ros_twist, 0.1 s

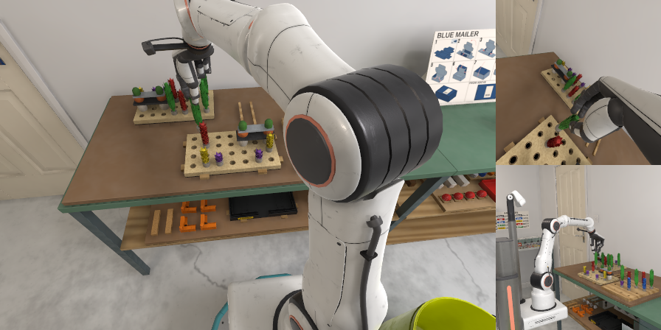R 664 256 222, -1 0 -100, 94 34 -1, 17, tips 21 47 176, 34 84 178, 9 85 177, -14 60 80, -31 59 72. Base. Camera 19 150 629, 65 -7 -76, -10 -100 0

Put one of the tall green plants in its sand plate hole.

twist: {linear: {x: -0.011, y: 0.094, z: -0.039}, angular: {x: 0.00, y: 0.00, z: 0.00}}
gripper: {position: 0.002}
thumb: {thumb_x: 0.000, thumb_y: 0.000, thumb_z: 0.000}
index: {index_x: 0.000, index_y: 0.000, index_z: 0.000}
middle: {middle_x: 0.000, middle_y: 0.000, middle_z: 0.000}
ring: {ring_x: 0.000, ring_y: 0.000, ring_z: 0.000}
little: {little_x: 0.000, little_y: 0.000, little_z: 0.000}
cmd_vel: {linear: {x: 0.000, y: 0.000}, angular: {z: 0.00}}
